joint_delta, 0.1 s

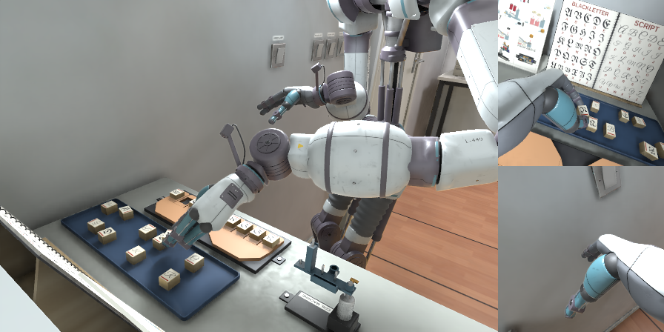R joints -9 12 -54 137 -74 -107 134, 335 -84 145, 82 -3 -57, -4 -100 0, 119, tips 21 -14 152, 30 130 154, 6 130 155. L joints 19 58 -35 108 -1 -59 136, 669 424 55, 65 -28 -71, -40 -92 0, 12, tips 22 -34 153, 23 -79 155, 9 -54 85. Torso joints 569. Base. Camera 684 1030 474, -23 -88 -41, -97 23 4

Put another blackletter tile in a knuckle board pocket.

R500500500500501500500500t500500500i500500500 L509510491535537504456488t501491498i502509498m500500496 B500500500
